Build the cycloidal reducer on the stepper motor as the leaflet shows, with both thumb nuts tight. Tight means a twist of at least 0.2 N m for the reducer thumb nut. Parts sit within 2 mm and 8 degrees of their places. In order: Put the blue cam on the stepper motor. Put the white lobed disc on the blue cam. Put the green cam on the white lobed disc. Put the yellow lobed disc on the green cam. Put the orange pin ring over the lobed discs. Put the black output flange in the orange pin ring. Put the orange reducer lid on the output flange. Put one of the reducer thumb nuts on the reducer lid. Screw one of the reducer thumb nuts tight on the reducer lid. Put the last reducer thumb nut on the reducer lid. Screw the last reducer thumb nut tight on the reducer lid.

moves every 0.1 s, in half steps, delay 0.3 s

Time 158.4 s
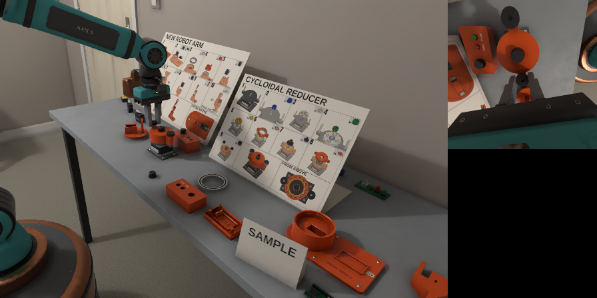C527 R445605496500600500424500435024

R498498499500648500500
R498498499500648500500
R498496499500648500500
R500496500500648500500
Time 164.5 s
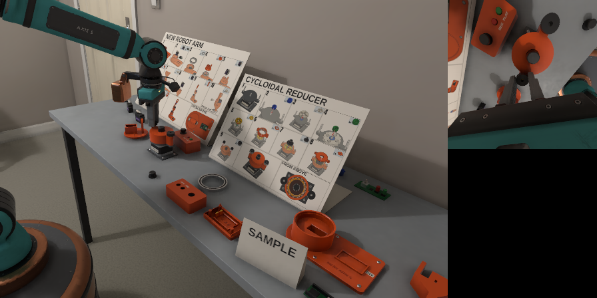C527 R445604496500600500482500402024

R498498499500626500500
R498498499500640500500
R498498499500646500500
R498498499500646500500
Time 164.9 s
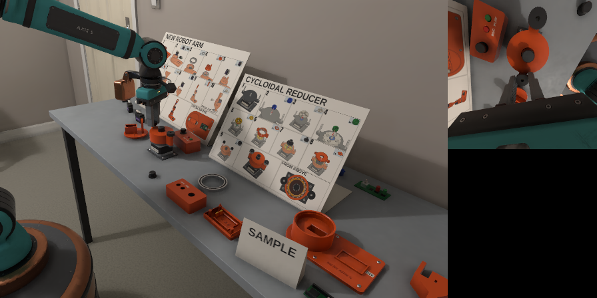C527 R445604496500600500447500415024

R498498499500648500500
R498498499500648500500
R498498499500648500500
R498498499500648500500
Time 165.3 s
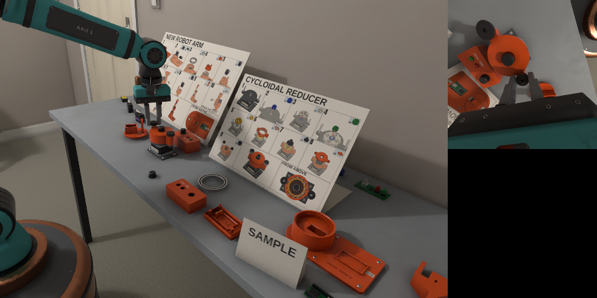C527 R445604496500600500405500470024

R498498499500648500500
R498498499500648500500
R498498499500648500500
R500498500500646500500
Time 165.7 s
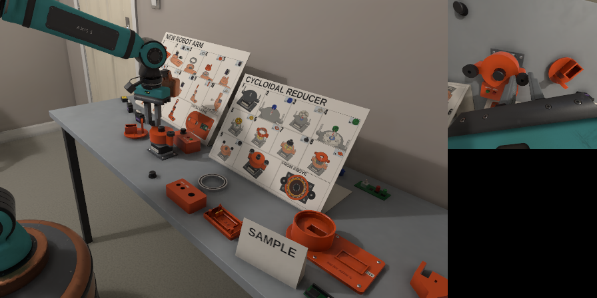C527 R445604496500600500419500559024

R500498500500646500500
R500498500500648500500
R500498500500648500500
R498498499500648500500
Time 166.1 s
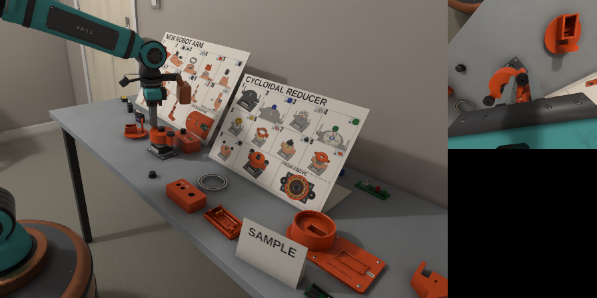C527 R445605496500600500487500599024

R499498497500648500500
R499498497500648500500
R499498497500648500500
R499498497500648500500
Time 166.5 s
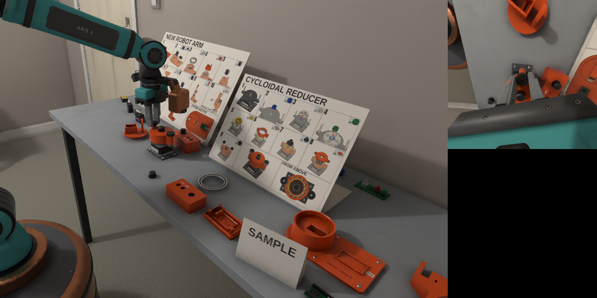C527 R445605496500600500564500577024

R499498497500648500500
R499498497500648500500
R499498497500648500500
R499498497499640502500
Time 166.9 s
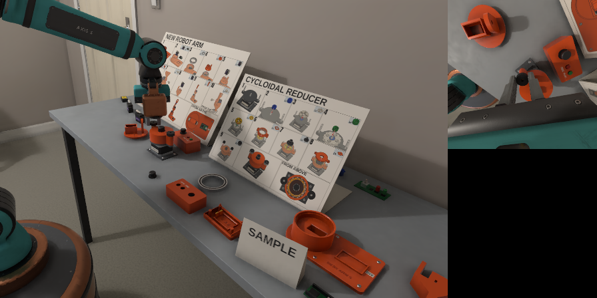C527 R445605496500600500600500505024

R498498499499602502500
R498496499500558500510
R498496499500522500509
hold
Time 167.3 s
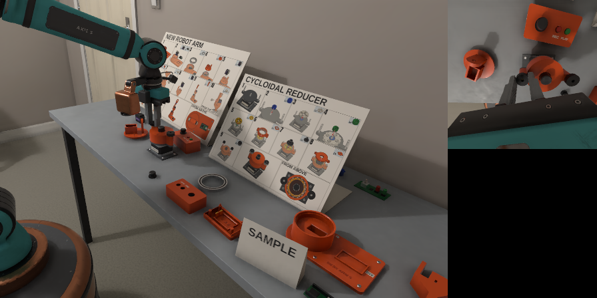C527 R445605496500600500575500434024

R498498499
hold
hold
R498498499500454500500
R498498499500408500500
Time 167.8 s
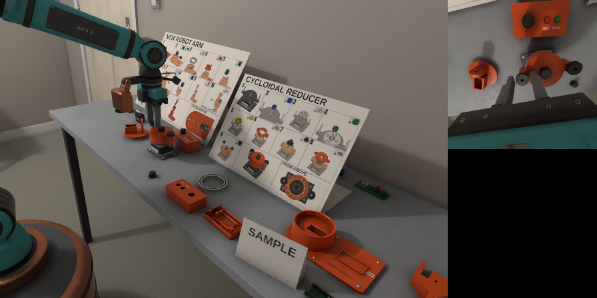C527 R445604496500600500569500427033

R498498499500370500500
R498498499500358500500
R496498498500354500500
R496496498501352498500
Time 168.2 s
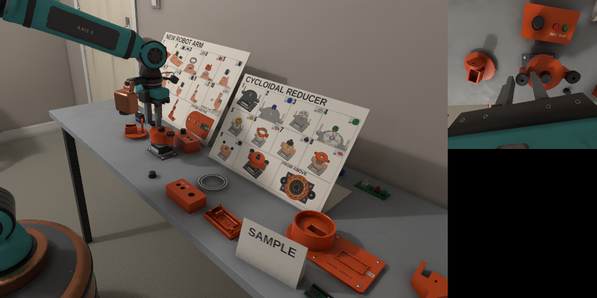C527 R445605496500600500586500449033

R498496499501352498500
R498496499501352498500
R498498499500352500500
R498498499500352500500
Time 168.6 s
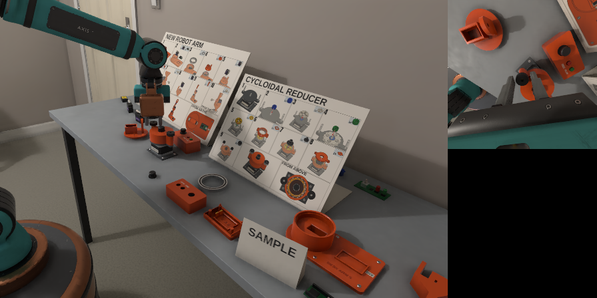C527 R445605496500600500596500527033

R498498499501352498500
R498498499501354498500
R496498498501354498500
R496498498500354500500
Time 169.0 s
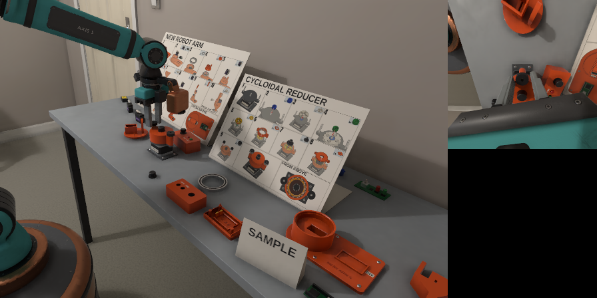C527 R445605496499600500545500589033

R498498499500352500500
R498496499500352500500
R498496499502352501500
R498496499502352501500
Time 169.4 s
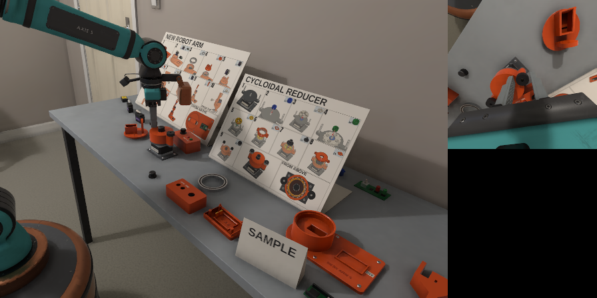C527 R445605496500600500466500594033

R498498499502352501500
R498498499500352500500
R498498499500354500500
R498498499500354500500
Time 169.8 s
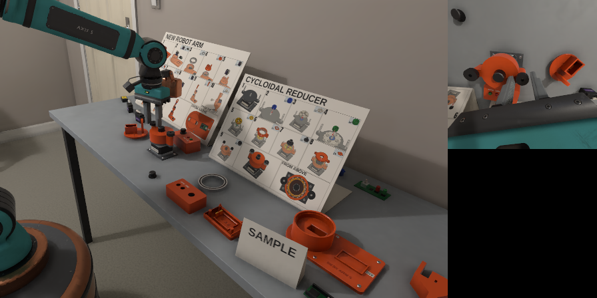C527 R445604496500600500408500539033

R498498499500352500500
R498498499500352500500
R498498499500352500500
R498498499500360500500
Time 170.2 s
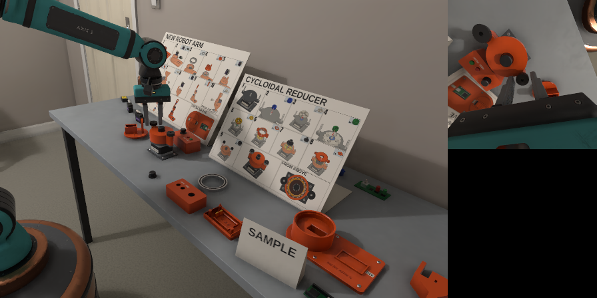C527 R445604496500600500409500459033

R498498499500398500500
hold
R498498499500478500500
R498498499500494500467
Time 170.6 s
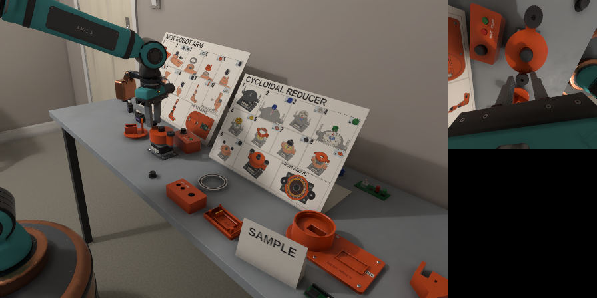C527 R445605496500600500473500404033

hold
hold
hold
R498496499500508500500
